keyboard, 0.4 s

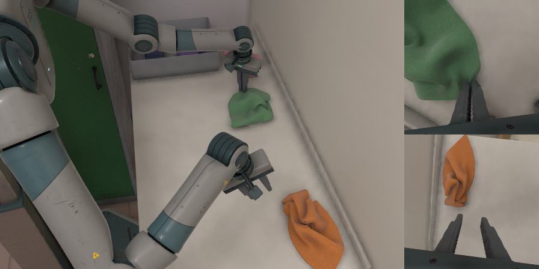R 139 858 596, 36 90 25, -88 42 -22, 40. L 149 1010 1191, 8 98 16, -89 0 46, 5. Base. Camera 1029, -1 73 68, 100 1 0

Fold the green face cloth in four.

L> a7 r40 s9 k5 q1 l6 z2
